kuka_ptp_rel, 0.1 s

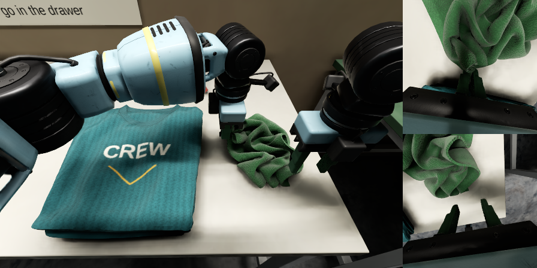R joints 133 51 -90 124 100 -93 73, 422 -208 901, -1 0 -100, 1 -100 0, 46. L joints 124 0 -87 72 88 -92 -18, 543 -60 864, 3 0 -100, -100 -1 -3, 6. Torso joints 316. Base. Head 0 48. Camera 221 0 1214, 67 0 -74, 0 -100 0

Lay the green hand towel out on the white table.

L: PTP_REL {A1 1.26, A2 -0.52, A3 0.74, A4 -0.37, A5 0.19, A6 -1.09, A7 0.15}
L: GRIP(5.5)
